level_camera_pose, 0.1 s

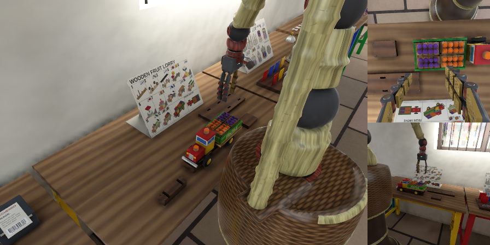R 220 618 1007, -1 100 0, -64 0 -77, 69. Base. Camera 871, 3 62 79, 100 -4 0
R555655502499600500436500423069 B500500500

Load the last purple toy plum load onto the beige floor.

done
